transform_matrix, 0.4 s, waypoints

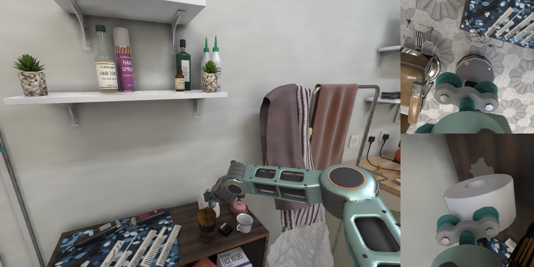R 736 -294 1011, 71 1 -71, -71 0 -71, 0. L 555 246 1369, 0 0 -100, 0 -100 0, 40. Camera 138 -32 1497, 90 -33 -29, -34 -94 0
right matrix: 0.002 -0.705 0.709 0.736 -1.000 0.005 0.007 -0.294 -0.009 -0.709 -0.705 1.011; gripper: 0.000
left matrix: 1.000 0.000 0.000 0.555 0.000 -1.000 0.000 0.246 0.000 0.000 -1.000 1.369; gripper: 0.040

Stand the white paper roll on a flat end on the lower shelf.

right matrix: 0.002 -0.687 0.726 0.750 -1.000 0.004 0.006 -0.332 -0.007 -0.726 -0.687 1.151
left matrix: 1.000 0.000 0.000 0.555 0.000 -1.000 0.000 0.247 0.000 0.000 -1.000 1.370
